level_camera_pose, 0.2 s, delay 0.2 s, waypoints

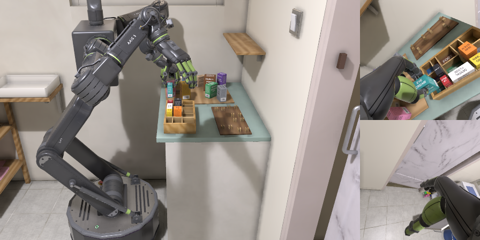R -3 364 1021, 0 100 -1, 87 0 -49, 96, tips 15 -12 123, 21 106 124, 4 106 125, -13 107 122, -28 104 102. L -50 561 1502, 1 100 1, -100 1 5, 21, tips 16 -29 124, 21 -64 125, 4 -64 125, -10 -40 66, -22 -39 60. Base. Camera 708, 0 45 89, 100 0 0
R499591505500600499587500451096t500500500i500500500m500500500r500500500l500500500 L488640625501600501400501505021t500500500i500500500m500500500r500500500l500500500 B500500500

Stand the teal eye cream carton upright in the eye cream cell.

R499591505500600499588500452096 L488644624501600502400501504007t501483495i500510497m500506498r500500501l501501500 B500499500
